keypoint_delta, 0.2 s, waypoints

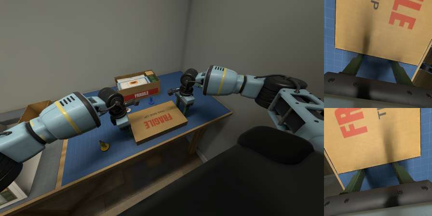R 114 472 446, -7 100 -3, -42 0 91, 69. L -172 473 312, 9 100 3, 44 -2 -90, 70. Base. Head -26 46. Camera 505, 0 72 70, 100 0 0

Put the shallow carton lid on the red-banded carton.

R490501496500500500500499500 L510500504499501501499501501 B500500500
